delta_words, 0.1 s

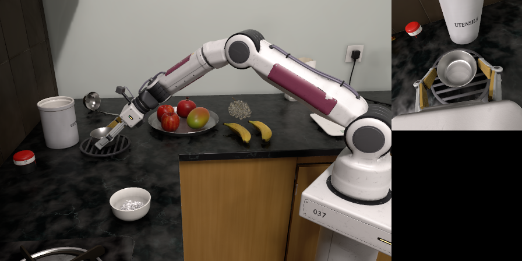R -333 540 1144, -76 64 0, 0 0 100, 118. Camera 582, 0 41 91, 100 0 0

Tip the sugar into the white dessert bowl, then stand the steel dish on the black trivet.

R right 4 up 7
